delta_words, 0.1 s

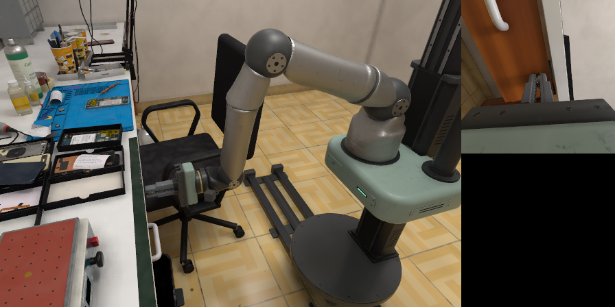R -212 546 602, -95 0 -30, -4 -99 13, 6. Camera 614, 0 57 82, 100 0 0

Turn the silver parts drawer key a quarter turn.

R down 1 tipnear 17 tipright 6 close 6
